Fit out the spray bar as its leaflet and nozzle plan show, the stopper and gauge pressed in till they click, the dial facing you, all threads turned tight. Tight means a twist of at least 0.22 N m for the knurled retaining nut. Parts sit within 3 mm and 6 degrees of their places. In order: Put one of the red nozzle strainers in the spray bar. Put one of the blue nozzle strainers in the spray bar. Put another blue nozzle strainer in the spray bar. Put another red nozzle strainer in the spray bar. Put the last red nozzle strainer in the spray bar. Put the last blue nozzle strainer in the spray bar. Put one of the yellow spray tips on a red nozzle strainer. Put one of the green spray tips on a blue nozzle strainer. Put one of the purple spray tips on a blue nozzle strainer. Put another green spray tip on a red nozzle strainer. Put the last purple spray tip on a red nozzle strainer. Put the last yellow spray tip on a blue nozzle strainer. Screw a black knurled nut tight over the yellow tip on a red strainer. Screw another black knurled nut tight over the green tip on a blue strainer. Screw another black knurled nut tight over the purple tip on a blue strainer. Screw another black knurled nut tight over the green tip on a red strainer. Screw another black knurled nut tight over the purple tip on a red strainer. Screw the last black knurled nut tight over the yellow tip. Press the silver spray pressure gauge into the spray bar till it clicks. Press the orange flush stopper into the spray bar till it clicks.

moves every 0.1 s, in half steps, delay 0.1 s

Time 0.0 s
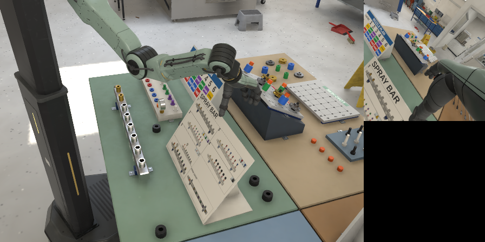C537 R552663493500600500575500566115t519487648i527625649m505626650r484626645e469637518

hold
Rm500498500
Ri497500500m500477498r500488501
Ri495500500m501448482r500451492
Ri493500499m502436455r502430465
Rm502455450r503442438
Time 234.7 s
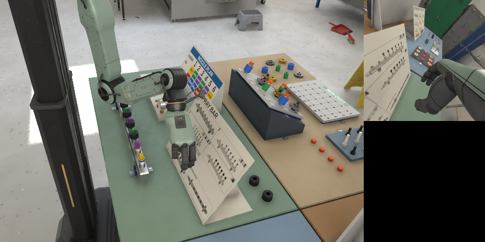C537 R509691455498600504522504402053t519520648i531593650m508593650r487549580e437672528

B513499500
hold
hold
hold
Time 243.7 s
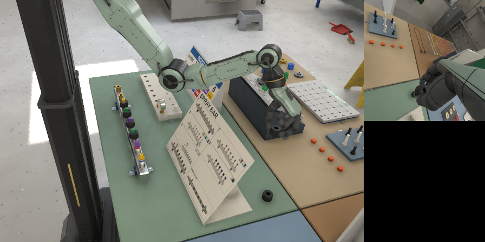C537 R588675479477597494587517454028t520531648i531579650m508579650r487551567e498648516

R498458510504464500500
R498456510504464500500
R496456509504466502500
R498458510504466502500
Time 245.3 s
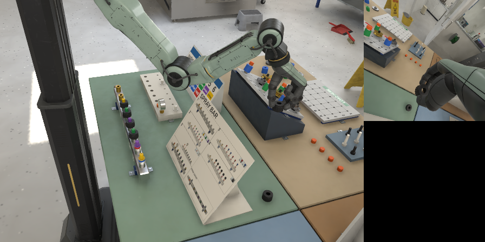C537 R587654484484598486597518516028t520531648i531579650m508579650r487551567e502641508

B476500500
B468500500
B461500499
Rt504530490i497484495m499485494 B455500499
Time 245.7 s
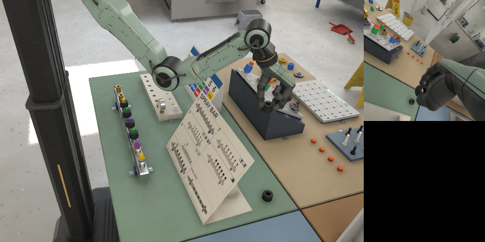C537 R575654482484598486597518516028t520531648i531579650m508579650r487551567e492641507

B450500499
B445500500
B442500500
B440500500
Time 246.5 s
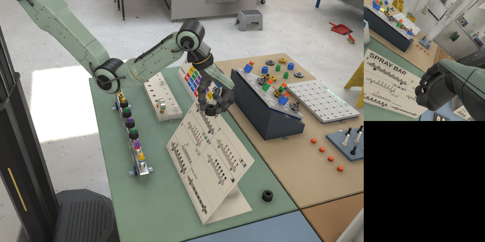C537 R525653475484598487597518516028t520531649i531579650m507579650r487551567e444641500

B446500500
B451500500
B457500500
B463500500
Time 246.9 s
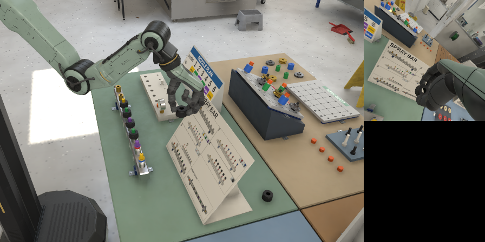C537 R502653472485598487597518516028t520531649i531579650m507579650r487551567e420641497

B470500500
R504502502 B479500500
B487500500
hold
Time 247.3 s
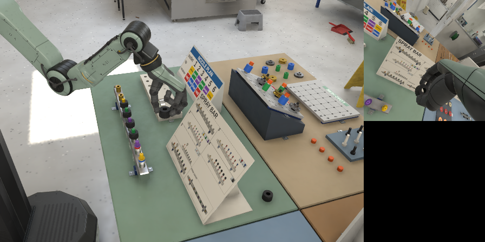C537 R490653470485598487597517516028t520531649i531579650m507579650r487551567e407641495

hold
hold
hold
hold
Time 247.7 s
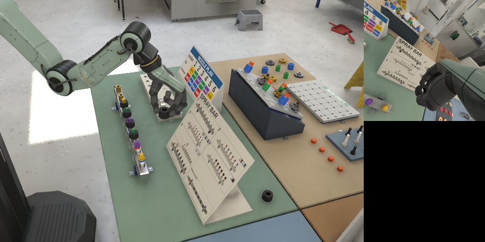C537 R490654471484598487597518516028t520531649i531579650m507579650r487551567e406641495

hold
hold
hold
R496508505500494500500
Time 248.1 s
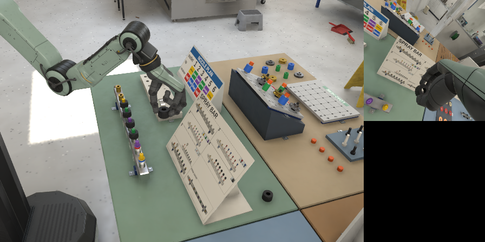C537 R490653470484598487597518516028t520531649i531579650m507579650r487551567e406641495

R487516510500488500500t502530490
R475528518500480500500
R468538526503472499500
R464548528503468499500
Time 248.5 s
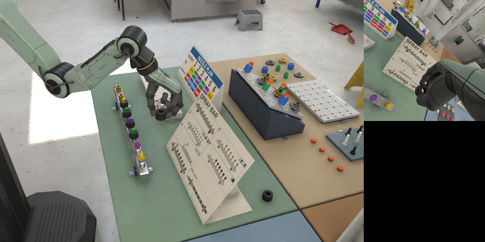C537 R486658473486598485594518528028t520531648i531579650m507579650r487551567e403644496

R462550530502466501500
R462552530502464501500
R462552530502464501500
R461552531504464502500
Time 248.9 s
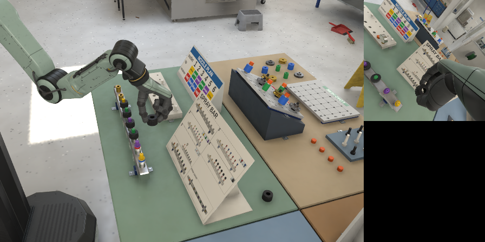C537 R478669480491598483584517552028t519531648i531579650m507579650r487551567e394651498

R461552531504464502500
R462552530501464503500
R462554530501464503500
R462558530504466502500
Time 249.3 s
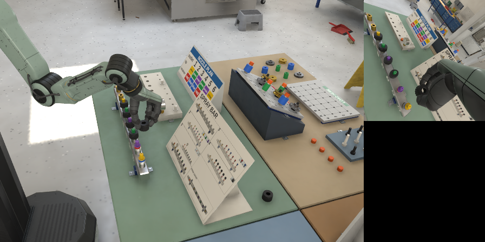C537 R470681486495598482566517573028t519531648i531579650m507579650r487551567e387657501

R465560527502468501500
R475556518502478501500
R487546510502488501500
R496530505
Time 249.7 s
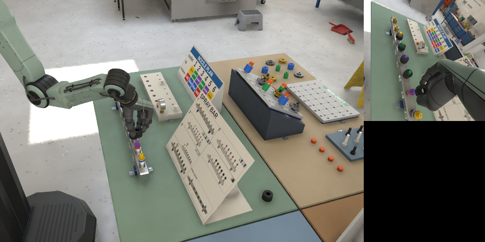C537 R463694491498598482550516585028t519531648i531579650m507579650r487551567e380661505

R499516502
hold
hold
hold
R500500500
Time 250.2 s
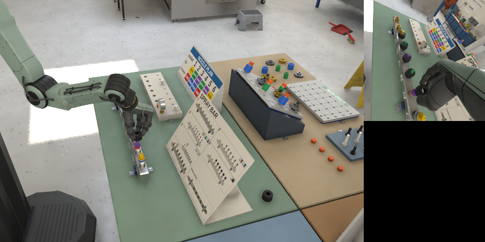C537 R463697492498598483549516586028t519531648i531579650m507579650r487551567e379662505

R500500500
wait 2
R499512502496498500500
R498528504494498500500
R498536504496500500500
R499536502
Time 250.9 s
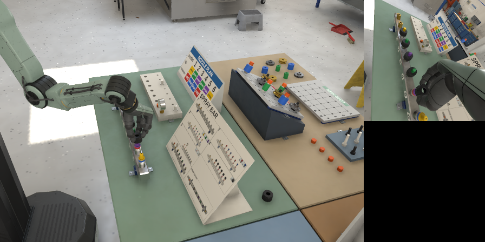C537 R463701492499598480548518586028t519532648i531579650m507579650r487551567e378663506

R498530499
R499520497
R500516500
R500514500
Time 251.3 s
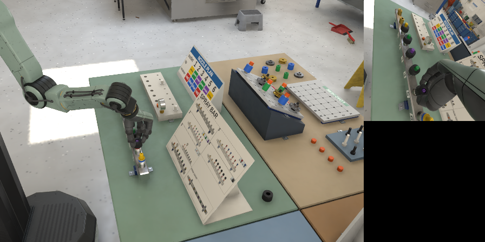C537 R463707492498598480548519586028t519531648i531579650m507579650r487551567e376663507

R500514500
R500514500
hold
hold
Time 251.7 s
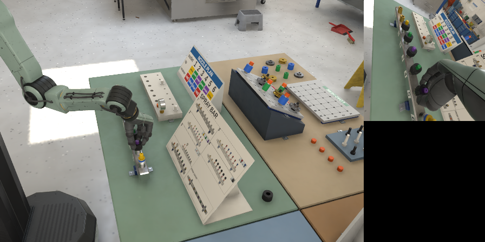C537 R463709492498598480548519586028t519531649i531579650m507579650r487551567e376664507

R501504498500520500500t502531489i498483495
R503504499500540500500
R503502499498556499500t503532489m500484494
R503502497498566499500
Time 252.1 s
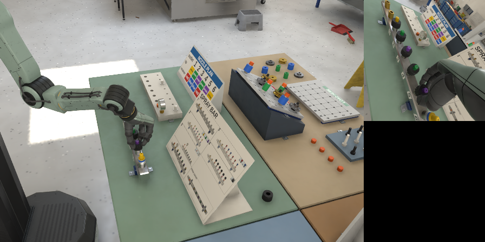C537 R463710492495598481564518575028t519531648i531578650m507579650r487551567e374665508

R503504497500570500500
R503504497499570502500t502525492i498487496m500488495
R502502496499562502500t501509498i499496499m500496499
R502502496498548499500t500499500i500501500m500501500
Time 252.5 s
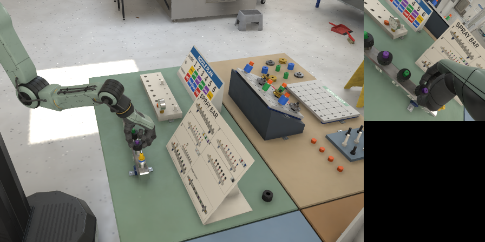C537 R463710492485598486593519533028t519531648i532578650m508579650r487551567e367667512

R501502498498528499500
Ri500501500m500501500
Rt500500499i500501500m500501500
R500500500t500498500i500503500m500503500
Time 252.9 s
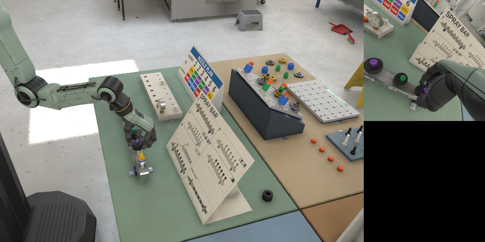C537 R463710492483598489597519516032t519529649i532580650m508581650r487551567e365668514

R500498500t500494500i499508500m500507500r500499504
Rt501494500i499510500m500508500r500498506
R500498500t501496500i499506500m500505500r500499506
R500500500502500496500t501499500i499501500r500499507
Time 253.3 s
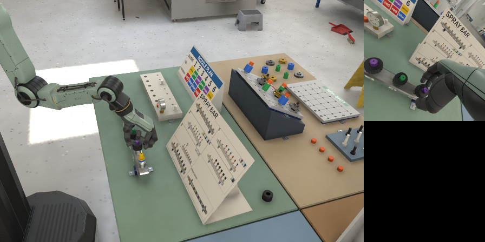C537 R463709492483598488597519516046t519523648i531589650m508588650r487550572e365668514

R495506496512500481500r500499506
R493512497522502468500t500501500r500499505
R505508513517502475500
R526500532
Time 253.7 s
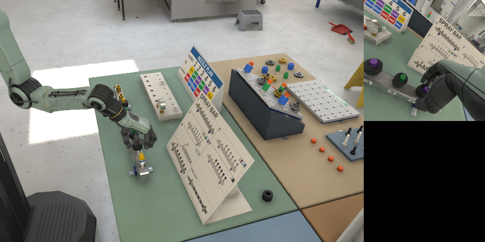C537 R463711492498600498599502517046t520523648i530589650m508589650r487549579e359670515

R538500533
R545502521
R546502500t499509500
R541500480t496511500
